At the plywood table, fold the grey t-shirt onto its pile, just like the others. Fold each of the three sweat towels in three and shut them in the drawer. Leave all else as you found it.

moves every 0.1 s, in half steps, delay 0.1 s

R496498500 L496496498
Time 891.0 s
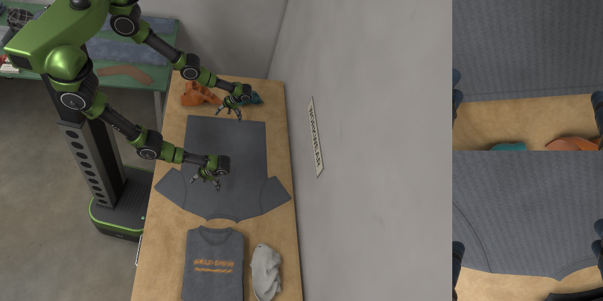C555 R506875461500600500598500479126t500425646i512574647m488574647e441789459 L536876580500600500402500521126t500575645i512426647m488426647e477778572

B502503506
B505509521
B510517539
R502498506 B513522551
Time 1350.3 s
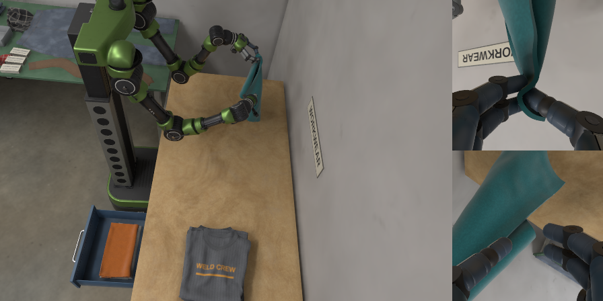C555 R554818559503571571425548455031t500475645i512524647m488523647e462826512 L563772591580542456552490585000t500504641i512492645m488494644e464823611

R486504487493498481500 L498500500481484503500
R485504483492496476500 L500502500477482504500
R483504483491496472500 L500502500471478505500
R481504480489494470500 L500502500466476506500
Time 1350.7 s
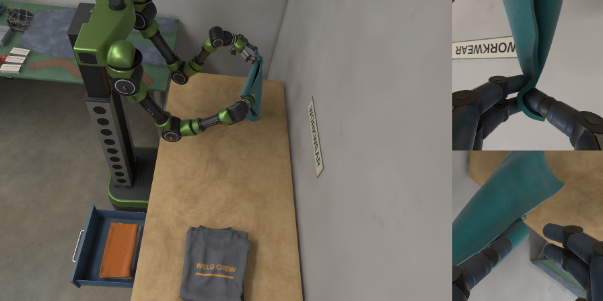C555 R553819557509572569430553453031t500475645i512524647m488523647e459828511 L563772591582539458546498589000t500504641i512492645m488494644e464823609

R479506482487494467500 L502502500464474506500
R479506482487494467500 L502502500464474506500
R478506484485492467500 L502500500465476504500
R478506486485492467500 L500500500465476504500
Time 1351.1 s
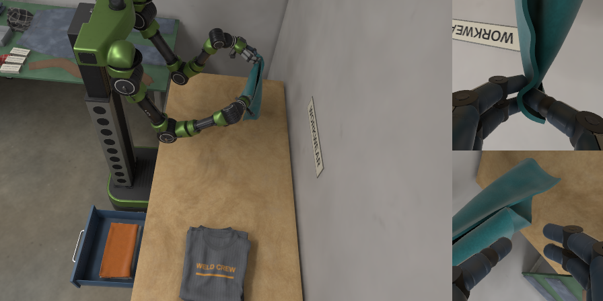C555 R551820554519574564442561447031t500475645i512524647m488523647e453830511 L564773591586534463533517593000t500504641i512492645m488494644e464823608

R478506488485492469500 L500500500463478504500
R477506492485494469500 L500502500462478506500
R477506494483494469500 L500502502462478506500
R476506496483492469500 L502502502462480506500
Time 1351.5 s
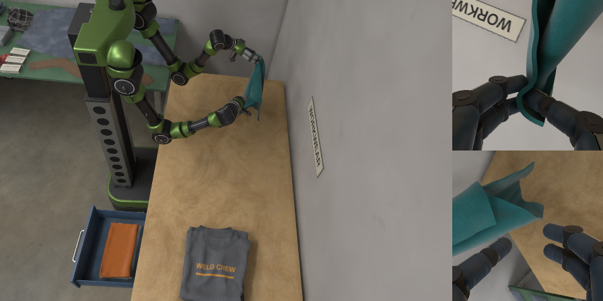C555 R548821552530575559455566440031t500475645i512524647m488523647e447833511 L564773591590529468521537591000t500504641i512492645m488494644e465822606

R478506498481492470500 L500502502460480505500
R478506500481492470500 L500502500460480505500
R477508502481492470500 L500502500460480505500
R477506504481492472500 L500500500461480503500
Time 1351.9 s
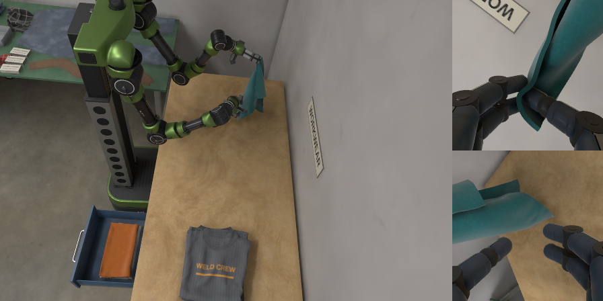C555 R545822551541574553470566431031t500475645i512524647m488523647e441835511 L565773591593525473509556582000t500504641i512492645m488494644e466821606

R477506504481492472500 L500500502461482503500
R477506504479492472500 L500500500461482503500
R477508506479492472500 L500502502461484503500
R477508506479492472500 L500502500459484503500
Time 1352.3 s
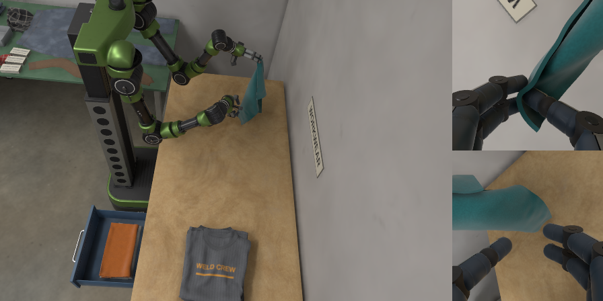C555 R541824551551572547483562423031t500475645i512524647m488523647e435836512 L565774591595521478500573569000t500504641i512492645m488494644e467821605

R476508508476494473500 L500502502459484503500
R478506510476494473500 L500500502459484503500
R478506510476494475500 L500500502459484501500
R478506512476492475500 L500500500459484501500
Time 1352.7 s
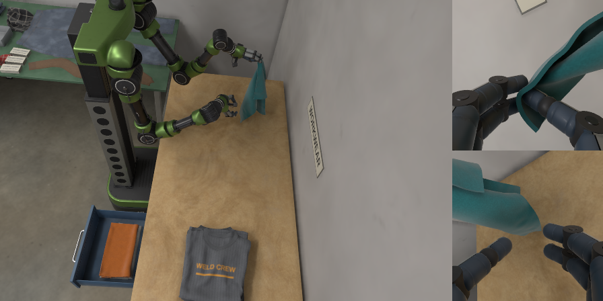C555 R538825552560569540495553415031t500475645i512524647m488523647e428837512 L566774591597518482493586550000t500504641i512492645m488494644e467820606

R476508512474492475500 L500502500459484501500
R475508514474492475500 L500500500459486501500
R475508516474494475500 L500500502459486501500
R477506516474494477500 L498500502457486501500
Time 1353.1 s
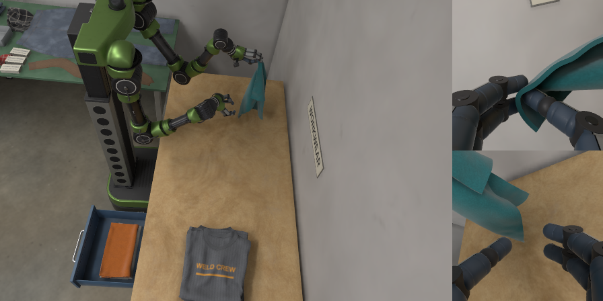C555 R535826554568566533505540409031t500475645i512524647m488523647e422838512 L566774591598515487489595529000t500504641i512492645m488494644e467821607

R476506520472494477500 L498500502458486499500
R476506520472494477500 L498502502458486499500
R476508520473494479500 L500502500462488499500
R478506521475496481500 L500500500464488500500
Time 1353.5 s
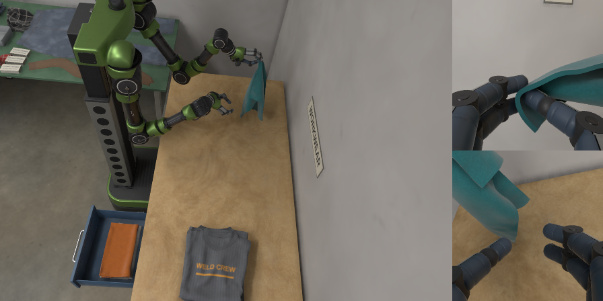C555 R532827556575561526513525404031t500475645i512524647m488523647e417838512 L566775591599512492488599505000t500504641i512492645m488494644e466821608

R480506519478496484500 L498500500468490498500
R485504516482498487500 L498500502474492499500
R488504512487498492500 L498500502482494499500
R490502508491498494500 L498498500488496500500
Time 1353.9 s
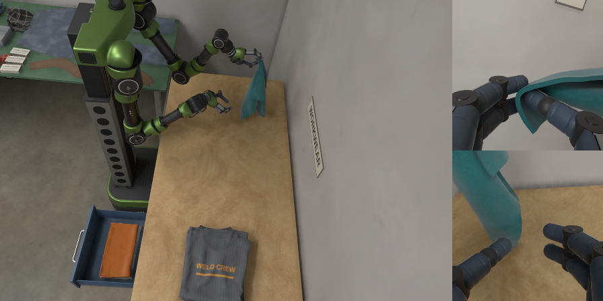C555 R529829559580556520517511402031t500475645i512524647m488523647e412838511 L567775591599511496489598485000t500503641i512492645m488494644e465822609

hold
L498498500496500499500
R498498502
hold
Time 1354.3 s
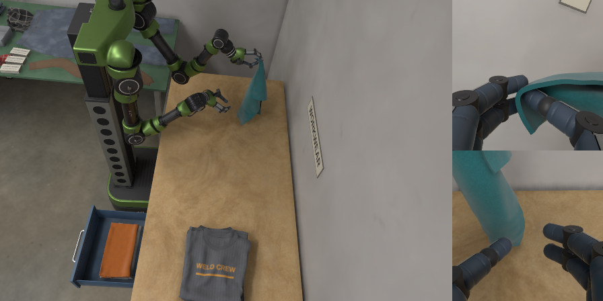C555 R528829560582555518517506402031t500475645i512524647m488523647e412838510 L567775591599511497489597480000t500503641i512492645m488494644e465822609

hold
hold
hold
hold
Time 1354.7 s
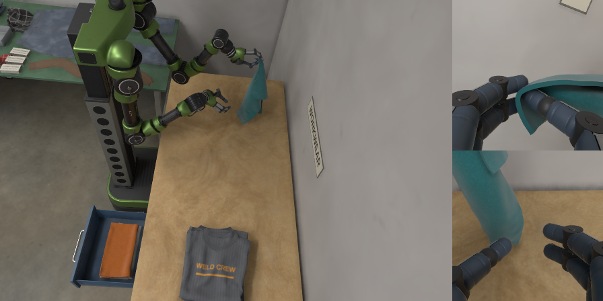C555 R528829560582555518518506402031t500475645i512524647m488523647e412838511 L567775591599510497489597480000t500503641i512492645m488494644e465822609

hold
hold
hold
hold
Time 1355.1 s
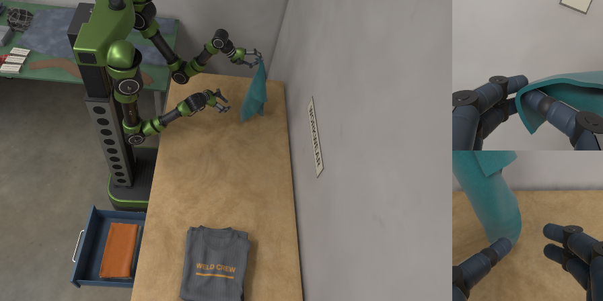C555 R528829560582555518518507402031t500475645i512524647m488523647e412838511 L567775591599510497489597480000t500503641i512492645m488494644e465822609

hold
hold
hold
hold
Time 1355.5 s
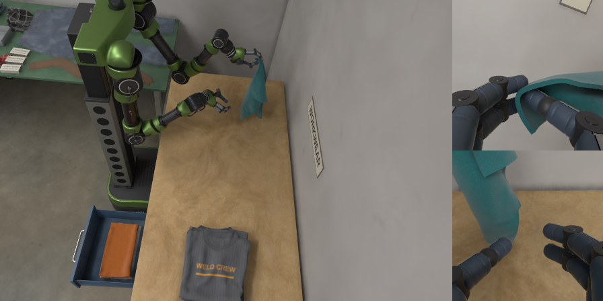C555 R528829560582555518518507402031t500475645i512524647m488523647e412838511 L567775591599510497489597480000t500503641i512492645m488494644e465822609

hold
hold
hold
hold
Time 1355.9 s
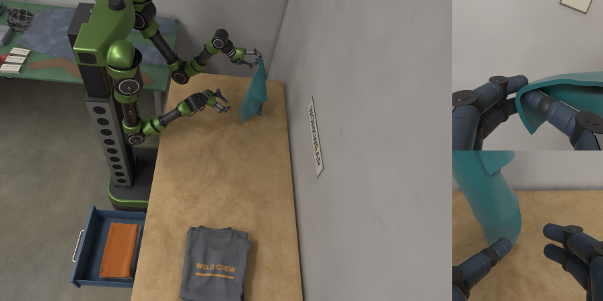C555 R528829560582555518518507402031t500475645i512524647m488523647e412838511 L567775591599510497489597480000t500503641i512492645m488494644e465822609

hold
hold
hold
hold
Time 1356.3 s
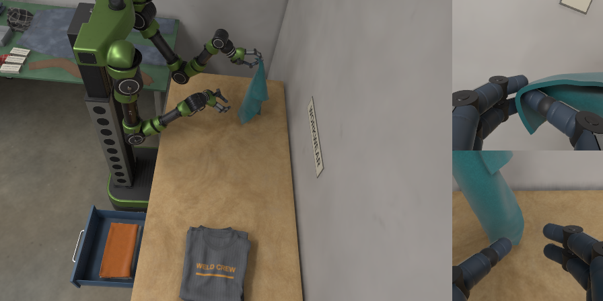C555 R528829560582555518518507402031t500475645i512524647m488523647e412838511 L567775591599510497489597480000t500503641i512492645m488494644e465822609

hold
hold
hold
hold
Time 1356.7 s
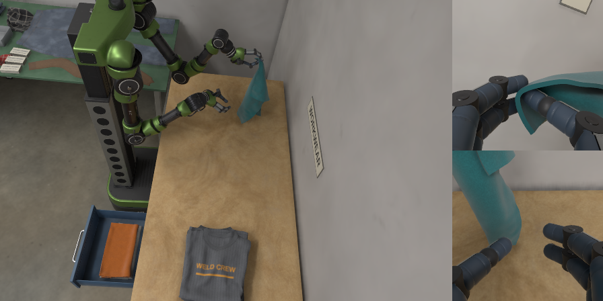C555 R528829560582555518518507402031t500475645i512524647m488523647e412838511 L567775591599510497489597480000t500503641i512492645m488494644e465822609

hold
hold
hold
hold
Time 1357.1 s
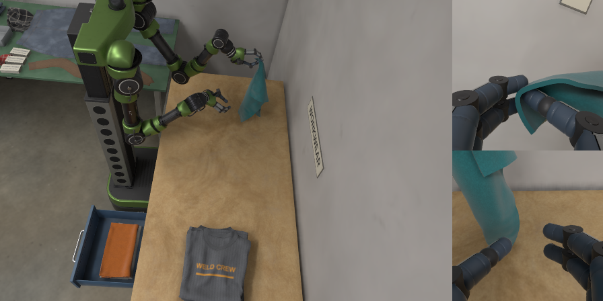C555 R528829560582555518518507402031t500475645i512524647m488523647e412838511 L567775591599510497489597480000t500503641i512492645m488494644e465822609

hold
hold
hold
hold
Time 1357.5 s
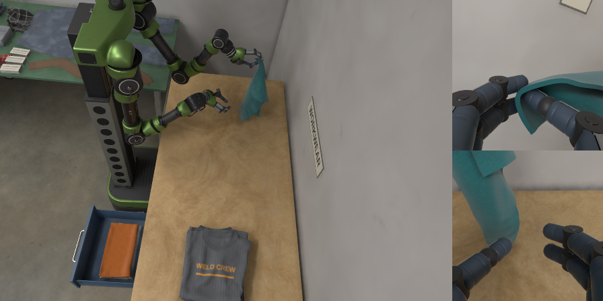C555 R528829560582555518518507402031t500475645i512524647m488523647e412838511 L567775591599510497489597480000t500503641i512492645m488494644e465822609

hold
hold
hold
hold
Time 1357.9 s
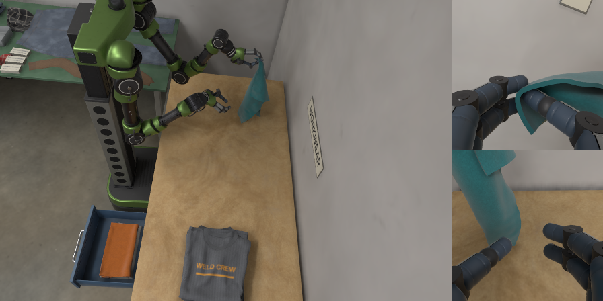C555 R528829560582555518518507402031t500475645i512524647m488523647e412838511 L567775591599510497489597480000t500503641i512492645m488494644e465822609

hold
hold
hold
hold
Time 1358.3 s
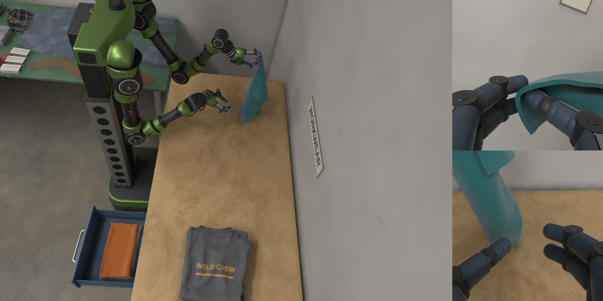C555 R528829560582555518518507402031t500475645i512524647m488523647e412838511 L567775591599510497489597480000t500503641i512492645m488494644e465822609

hold
hold
hold
hold
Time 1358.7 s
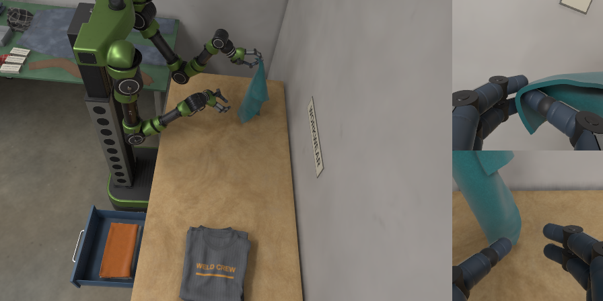C555 R528829560582555518518507402031t500475645i512524647m488523647e412838511 L567775591599510497489597480000t500503641i512492645m488494644e465822609

hold
hold
hold
hold
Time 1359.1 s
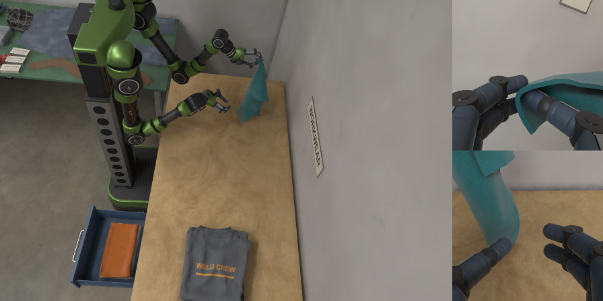C555 R528829560582555518518507402031t500475645i512524647m488523647e412838511 L567775591599510497489597480000t500503641i512492645m488494644e465822609

hold
hold
hold
hold
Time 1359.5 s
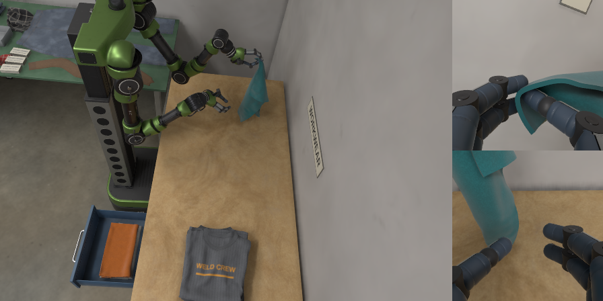C555 R528829560582555518518507402031t500475645i512524647m488523647e412838511 L567775591599510497489597480000t500503641i512492645m488494644e465822609

hold
hold
hold
hold
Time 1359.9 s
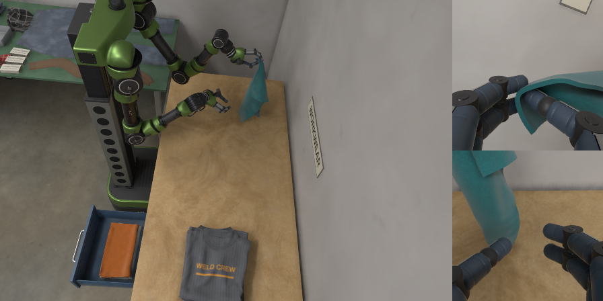C555 R528829560582555518518507402031t500475645i512524647m488523647e412838511 L567775591599510497489597480000t500503641i512492645m488494644e465822609

hold
hold
hold
hold
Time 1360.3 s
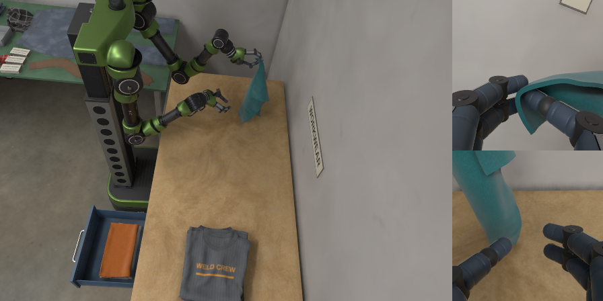C555 R528829560582555518518507402031t500475645i512524647m488523647e412838511 L567775591599510497489597480000t500503641i512492645m488494644e465822609

hold
hold
hold
hold
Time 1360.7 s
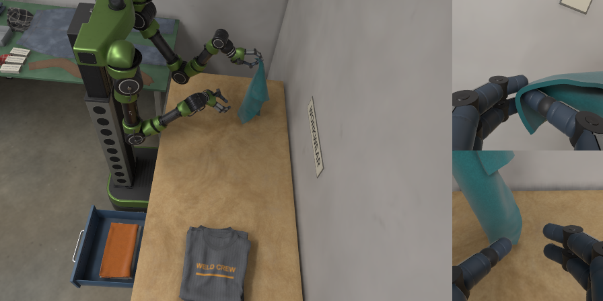C555 R528829560582555518518507402031t500475645i512524647m488523647e412838511 L567775591599510497489597480000t500503641i512492645m488494644e465822609

hold
hold
hold
hold
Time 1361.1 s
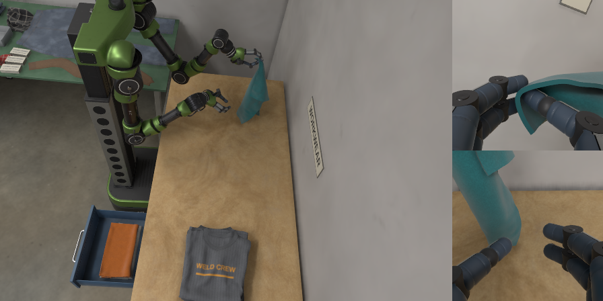C555 R528829560582555518518507402031t500475645i512524647m488523647e412838511 L567775591599510497489597480000t500503641i512492645m488494644e465822609

hold
hold
hold
hold
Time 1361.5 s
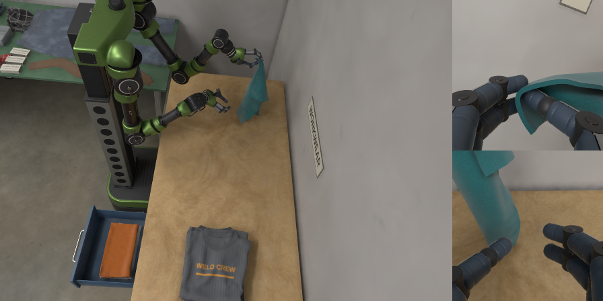C555 R528829560582555518518507402031t500475645i512524647m488523647e412838511 L567775591599510497489597480000t500503641i512492645m488494644e465822609

hold
hold
hold
hold
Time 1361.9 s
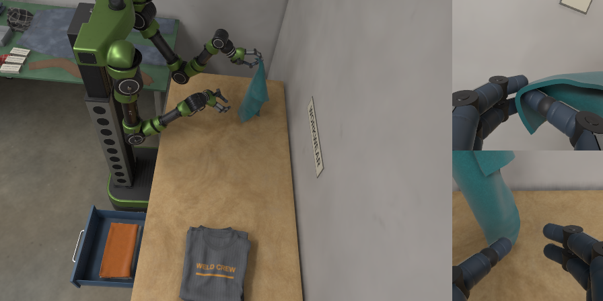C555 R528829560582555518518507402031t500475645i512524647m488523647e412838511 L567775591599510497489597480000t500503641i512492645m488494644e465822609

hold
hold
hold
hold
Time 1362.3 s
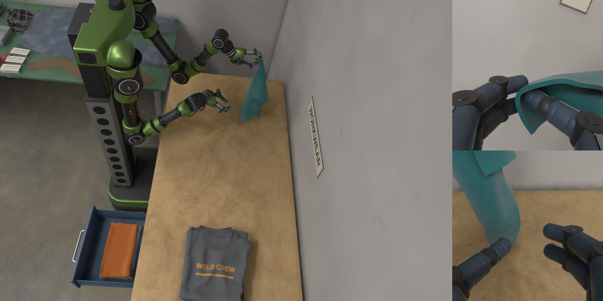C555 R528829560582555518518507402031t500475645i512524647m488523647e412838511 L567775591599510497489597480000t500503641i512492645m488494644e465822609

hold
hold
hold
hold
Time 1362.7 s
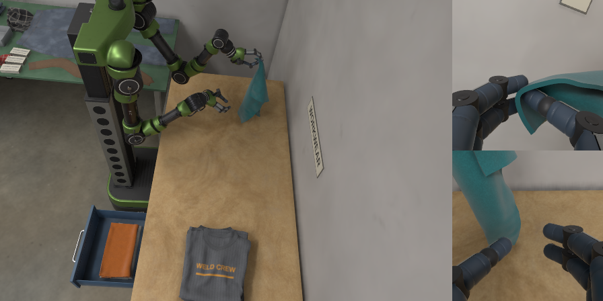C555 R528829560582555518518507402031t500475645i512524647m488523647e412838511 L567775591599510497489597480000t500503641i512492645m488494644e465822609

hold
hold
hold
hold
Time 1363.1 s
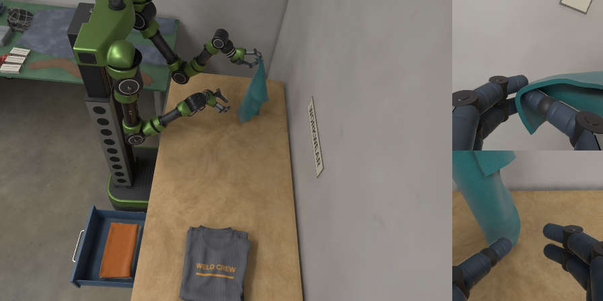C555 R528829560582555518518507402031t500475645i512524647m488523647e412838511 L567775591599510497489597480000t500503641i512492645m488494644e465822609

hold
hold
hold
hold
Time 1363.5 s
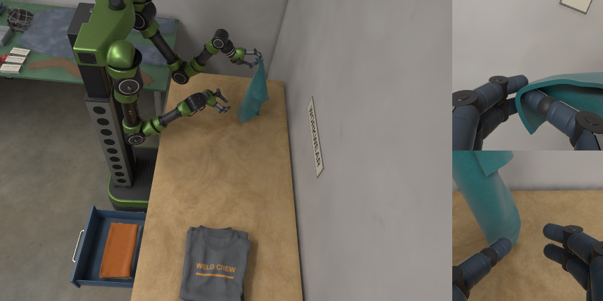C555 R528829560582555518518507402031t500475645i512524647m488523647e412838511 L567775591599510497489597480000t500503641i512492645m488494644e465822609

hold
hold
hold
Rt500499500m500501500
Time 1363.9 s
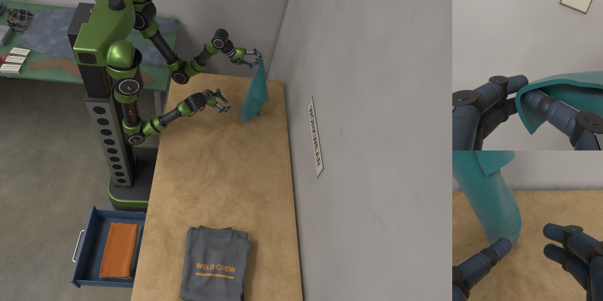C555 R528829560582555518518507402031t500475645i512524647m488523647e412838511 L567775591599510497489597480000t500503641i512492645m488494644e465822609

R504498503500498498500i500501500m500502500
R511498508501496494500t500499500
R524496514502492490500t500499500m500501500
R535496522502490488500
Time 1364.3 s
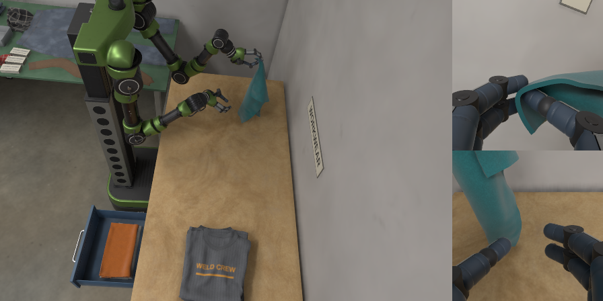C555 R529829561582553519519507402033t500474645i512525647m488525647e412838511 L567775591599510497489597480000t500503641i512492645m488494644e465822609

R542496526503488484500
R546496528503488484500
R546496528501488482500
R546496528501488482500
